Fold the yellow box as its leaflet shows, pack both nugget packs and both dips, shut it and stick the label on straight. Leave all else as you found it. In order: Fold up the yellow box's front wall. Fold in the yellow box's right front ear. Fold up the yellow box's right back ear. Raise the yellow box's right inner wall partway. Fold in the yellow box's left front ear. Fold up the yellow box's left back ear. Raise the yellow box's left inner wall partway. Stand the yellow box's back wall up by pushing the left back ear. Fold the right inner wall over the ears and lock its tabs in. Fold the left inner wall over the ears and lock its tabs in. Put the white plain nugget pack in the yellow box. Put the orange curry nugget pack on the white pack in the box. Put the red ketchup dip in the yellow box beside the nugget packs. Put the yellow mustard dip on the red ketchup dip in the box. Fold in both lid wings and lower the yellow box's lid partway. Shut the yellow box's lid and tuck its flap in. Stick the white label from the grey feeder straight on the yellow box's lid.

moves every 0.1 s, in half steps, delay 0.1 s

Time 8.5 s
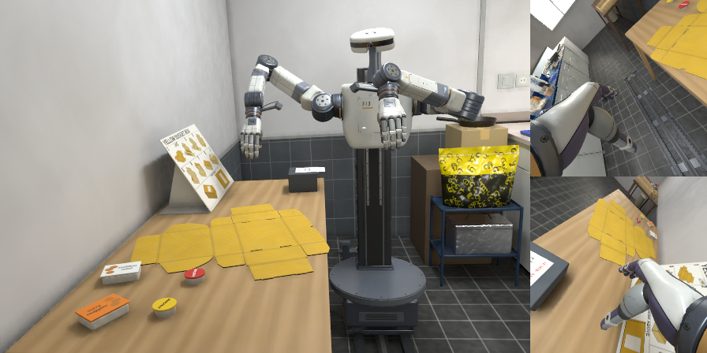C514 R487580669500600500487500401096t515488623i521606624m504606625r487607622l472604602e500500768 L590563584500600500513500599096t515512623i521394624m504394625r487393622l472396602e669543627

hold
R500498500 L500498500
R500492500e500492500 L500492500e500492500
R500482500e500480500 L500482500e500482500
R500472500e500470500 L500472500e500472500
R500466500e500464500 L500466500e500464500
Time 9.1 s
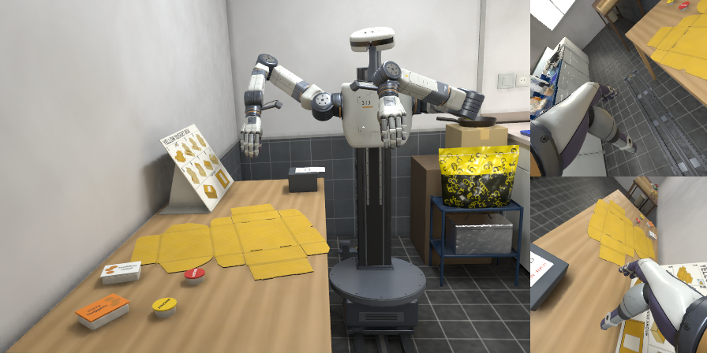C514 R487578668500600500487500401096t515488623i521606624m504606625r487607622l472604602e500498768 L590561584500600500513500599096t515512623i521394624m504394625r487393622l472396602e669541627

R500458500e500460502 L500458500e500458500
R500450500e502458504 L500450500e498454500
R500446500e502458504 L500448500e498452500
R500454500e500458502 L500454502e500456500
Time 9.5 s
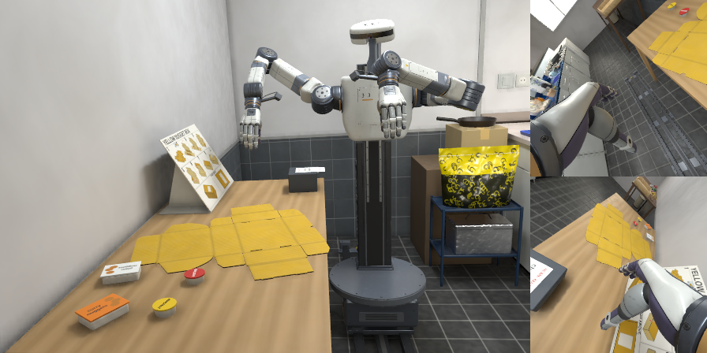C514 R487569668500600500487500401096t515488623i521606624m504606625r487607622l472604602e500490768 L590552583500600500513500599096t515512623i521394624m504394625r487393622l472396602e669533627

R500456500e500458500 L500454500e500456500
R500462500e500458500 L500460500e500460500
R500458500e500458500 L500458500e500458500
R500458500e500458500 L500458500e500458500
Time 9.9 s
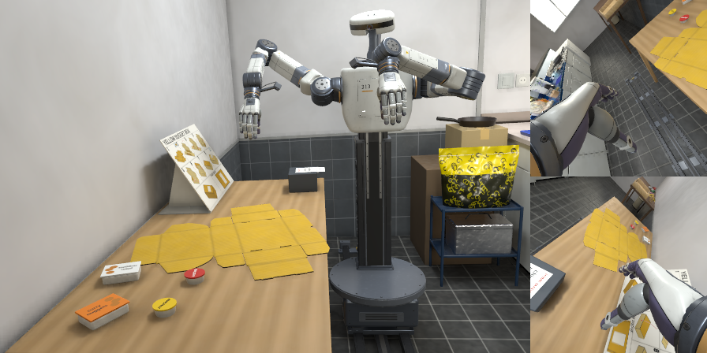C514 R487559668500600500487500401096t515488623i521606624m504606625r487607622l472604602e501482768 L590542584500600500513500599096t515512623i521394624m504394625r487393622l472396602e669524627

R500458500e500458500 L500458500e500458500
R500460500e500458500 L500460500e500460500
R500462500e500458500 L500462500e500460500
R500462500e500460500 L500462500e500460500
